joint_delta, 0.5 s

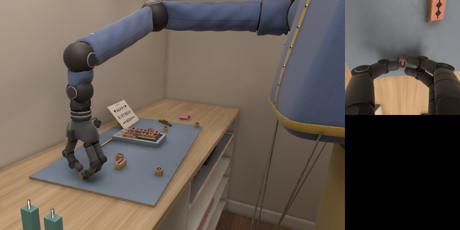R joints 90 0 -111 81 -68 3 5, 748 186 34, 0 1 -100, -97 24 0, 10, tips 0 -17 160, 15 16 161, -15 16 161. Torso joints 801. Base. Camera 328 868 455, 19 -94 -28, -98 -21 5

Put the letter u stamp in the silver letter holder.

R505502504505496503503490t500503497i500497498m500497497 B500500500
